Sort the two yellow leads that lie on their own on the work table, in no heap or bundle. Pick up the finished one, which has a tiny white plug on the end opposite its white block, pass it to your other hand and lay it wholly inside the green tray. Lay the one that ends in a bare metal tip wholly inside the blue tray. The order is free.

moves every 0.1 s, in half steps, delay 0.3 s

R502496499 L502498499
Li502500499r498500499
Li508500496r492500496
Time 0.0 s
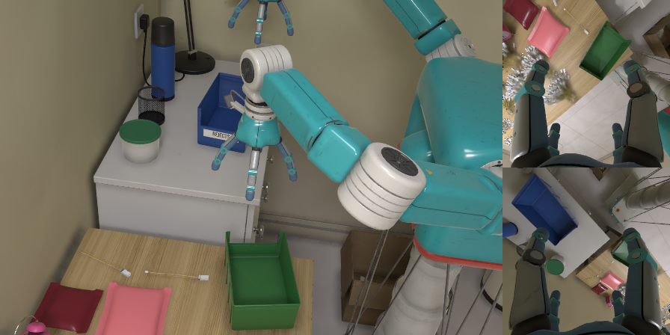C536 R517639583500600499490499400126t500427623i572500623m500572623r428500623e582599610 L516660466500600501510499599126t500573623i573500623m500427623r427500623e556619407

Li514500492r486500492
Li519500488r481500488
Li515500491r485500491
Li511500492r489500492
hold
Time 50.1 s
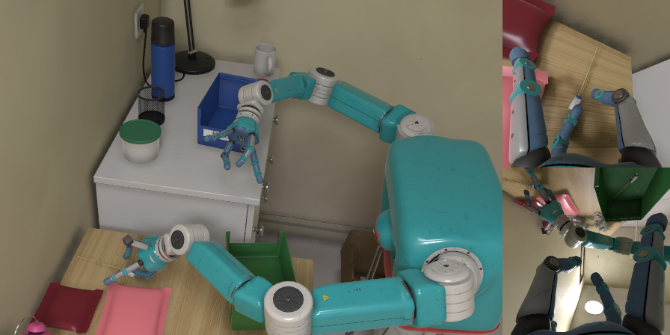C536 R506703529478538410567439458024t500481623i595500610m500519623r405500610e567699627 L451759494433569527445429544023t500519623i592500612m500483622r404500608e538718430

L551496503m500503499
L548500501
L548500501
L548500501
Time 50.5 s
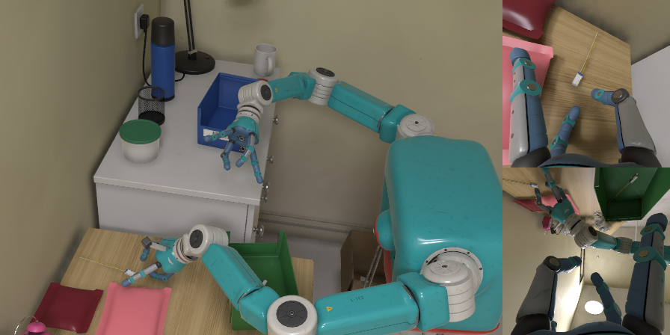C536 R506703529478538410567439458024t500481623i595500610m500519623r405500610e567699627 L461759494433569527445429544027t500519623i592500612m500479624r404500608e540719422

L548500501
L544500500
L537500500
L527500501
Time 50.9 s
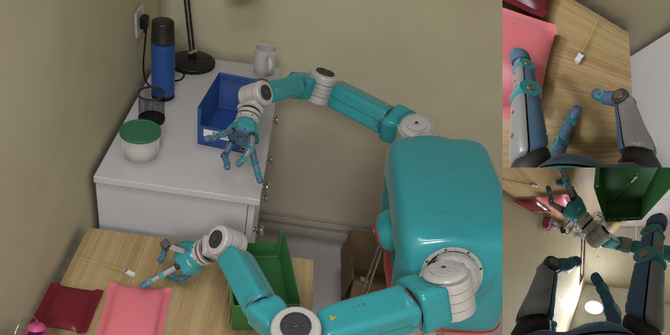C536 R506703529478538410567439458024t500481623i595500610m500519623r405500610e567699627 L472760494433569527445429544024t500519623i592500612m500481623r404500608e541720417

L517500501m500499501
L509500502
Lm500498501
Lm500497501
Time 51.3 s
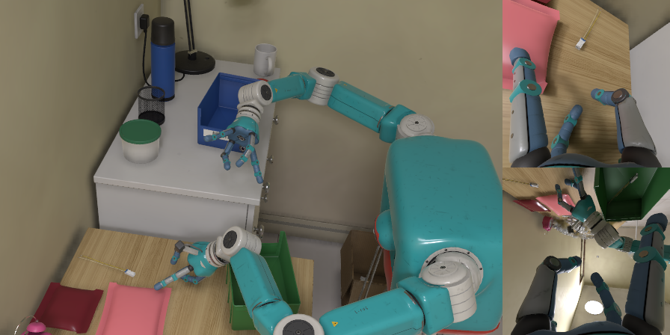C536 R506703529478538410567439458024t500481623i595500610m500519623r405500610e567699627 L479760494433569527445429544023t500519623i592500612m500483622r404500608e543721414

Lm500496501
L502496499
L502494499498504499500m500495501
L500492500494512500500m500495502
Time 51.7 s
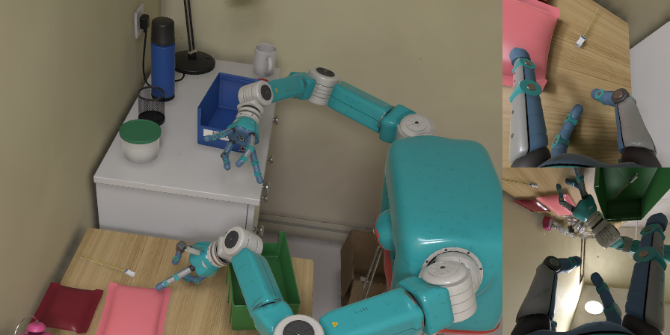C536 R506703529478538410567439458024t500481623i595500610m500519623r405500610e567699627 L479760494433569527445429544022t500519623i592500612m500484623r404500608e543721413

L500486500489522497500
L500480500482532495500m500499500
L500482500477538492500m500501499
L502488501477542492500m500502499
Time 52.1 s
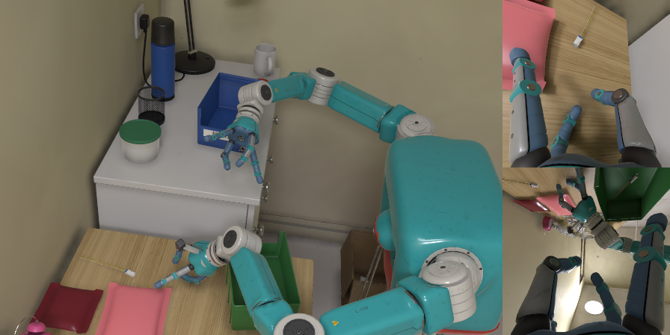C536 R506703529478538410567439458024t500481623i595500610m500519623r405500610e567699627 L479760495436571529447432551026t500519623i592500612m500480624r404500608e543720413

L502492501477542492500
L502492499477542492500
L502494501476542490500
L502498501475542490500
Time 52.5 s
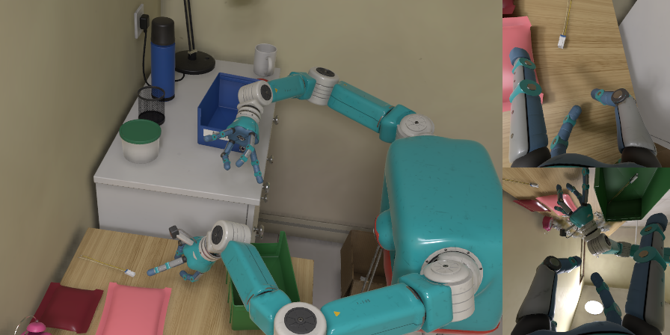C536 R506703529478538410567439458024t500481623i595500610m500519623r405500610e567699627 L480757495447578533460443572025t500519623i592500612m500480623r404500608e541713414

L501496502475544492500
L501496502475544492500
L503498503477542492500
L503498503477542492500
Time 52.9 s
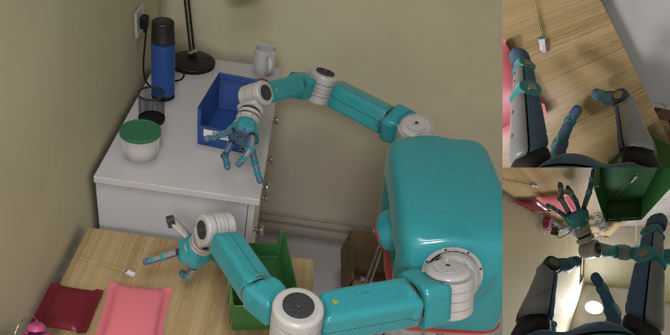C536 R506703529478538410567439458024t500481623i595500610m500519623r405500610e567699627 L480757495465588531486462592024t500519623i592500612m500481623r404500608e540708418

L502498501475542492500
L502498501475542492500
L503500503477540492500
L503500503477540492500
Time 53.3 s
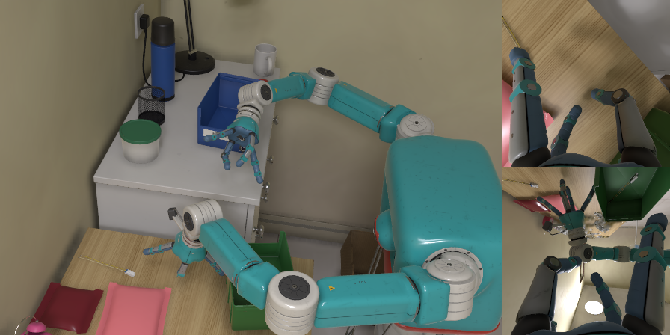C536 R506703529478538410567439458024t500481623i595500610m500519623r405500610e567699627 L480758495478594525511477597024t500519623i592500612m500481623r404500608e538706426

L502500501479534493500
L501498502484528496500
L502498501489520497500
L502498501493512498500
